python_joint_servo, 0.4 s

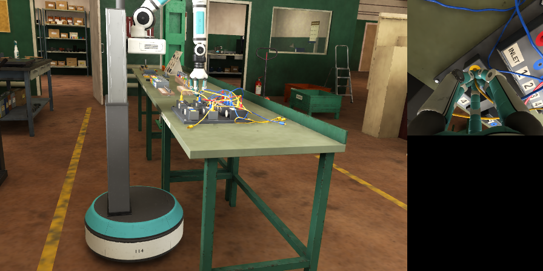R joints 12 39 138 -3 2 81, 364 -65 956, 1 0 -100, -2 -100 0, 2, tips 0 -10 147, 10 -4 147, 7 6 146, -4 7 146, -8 -3 146. Torso joints 894. Base. Camera -137 -2013 1259, 26 93 -26, 97 -26 4
arm.servo_j([0.214, 0.686, 2.413, -0.044, 0.038, 1.422])
arm.gripper.move(0.002)
arm.move_thumb(0.000, -0.010, 0.147)
arm.move_index(0.010, -0.004, 0.147)
arm.move_middle(0.007, 0.006, 0.146)
arm.move_ring(-0.004, 0.007, 0.146)
arm.move_little(-0.008, -0.003, 0.146)
torso.move(0.894)
base.move(0.000, 0.000, 0.000)

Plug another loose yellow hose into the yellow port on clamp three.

arm.servo_j([0.217, 0.698, 2.410, -0.049, 0.034, 1.422])
arm.gripper.move(0.000)
arm.move_thumb(0.000, -0.001, 0.145)
arm.move_index(0.004, 0.001, 0.146)
arm.move_middle(-0.003, 0.007, 0.146)
arm.move_ring(-0.007, 0.004, 0.146)
arm.move_little(-0.006, 0.001, 0.146)
torso.move(0.892)
